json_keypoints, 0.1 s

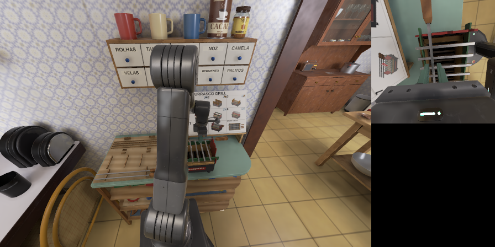R 441 -237 192, 1 0 -100, -99 15 -1, 18. Base. Camera -84 -21 749, 77 -18 -61, -23 -97 0
{"arm": {"points": [440.8, -237.0, 311.7, 460.3, -240.4, 191.8, 422.6, -234.6, 191.6]}, "base": [0.0, 0.0, 0.000]}

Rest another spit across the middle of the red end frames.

{"arm": {"points": [440.8, -237.5, 318.0, 460.3, -240.9, 198.1, 422.7, -235.1, 197.8]}, "base": [0.1, 0.2, 0.000]}
